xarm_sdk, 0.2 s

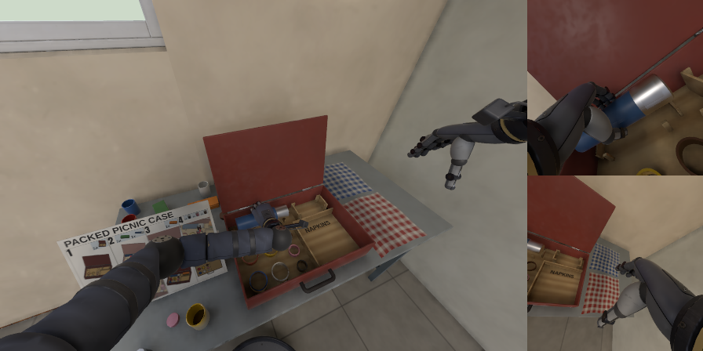R 443 -421 469, -1 0 -100, 100 -2 -1, 96, tips 15 -12 123, 21 106 124, 4 106 125, -13 107 122, -28 104 102. L 575 -27 108, 40 14 -91, -87 -25 -42, 51, tips 15 -13 125, 21 -79 125, 4 -79 125, -12 -79 122, -27 -76 109. Base. Head -3 42. Camera 135 -5 735, 74 -4 -67, -5 -100 0
right.set_servo_cartesian([443.0, -420.9, 469.0, -179.6, 0.2, 88.9])
right.set_gripper_position(850)
right.move_thumb(14.9, -12.1, 123.1)
right.move_index(21.1, 105.7, 124.2)
right.move_middle(3.9, 106.3, 125.3)
right.move_ring(-12.6, 106.7, 121.6)
right.move_little(-28.2, 104.4, 102.2)
left.set_servo_cartesian([574.5, -26.9, 108.0, -155.0, 1.3, -73.1])
left.set_gripper_position(451)
left.move_thumb(15.3, -13.3, 124.5)
left.move_index(20.6, -79.1, 125.5)
left.move_middle(3.9, -79.4, 125.3)
left.move_ring(-12.5, -79.2, 121.6)
left.move_little(-27.1, -75.7, 108.8)
base.move(0.0, 0.0, 0.0)
head.move(-2.8, 41.7)

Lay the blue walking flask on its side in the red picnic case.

right.set_servo_cartesian([446.5, -416.3, 469.7, -179.7, 0.2, 89.3])
right.move_thumb(14.9, -12.0, 123.1)
left.set_servo_cartesian([574.0, -19.9, 109.8, -155.0, 1.4, -72.6])
left.set_gripper_position(319)
left.move_thumb(17.0, -58.2, 109.5)
left.move_index(21.2, -54.3, 120.3)
left.move_middle(4.2, -66.1, 121.4)
left.move_ring(-12.2, -73.2, 120.7)
left.move_little(-27.4, -74.7, 108.9)
base.move(0.0, 0.0, -0.2)
